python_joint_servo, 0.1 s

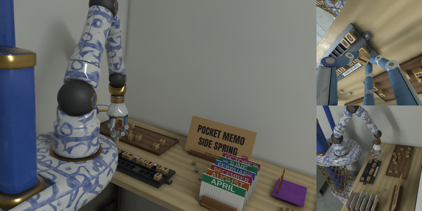R joints -23 31 -4 125 -5 30 6, 392 94 90, -7 -11 -99, 95 31 -10, 21, tips 0 -36 147, 9 3 147, -8 3 147. Torso joints 590. Base. Camera -536 -602 611, 84 46 -30, 51 -86 10
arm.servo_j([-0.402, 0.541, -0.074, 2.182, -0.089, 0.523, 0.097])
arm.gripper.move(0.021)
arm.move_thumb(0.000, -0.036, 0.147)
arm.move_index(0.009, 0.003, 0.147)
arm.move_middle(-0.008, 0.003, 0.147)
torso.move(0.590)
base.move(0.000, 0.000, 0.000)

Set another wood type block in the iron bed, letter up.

arm.servo_j([-0.420, 0.509, -0.172, 2.315, -0.067, 0.459, 0.244])
arm.gripper.move(0.006)
arm.move_thumb(0.000, -0.029, 0.145)
arm.move_index(0.008, -0.001, 0.145)
arm.move_middle(-0.007, -0.001, 0.145)
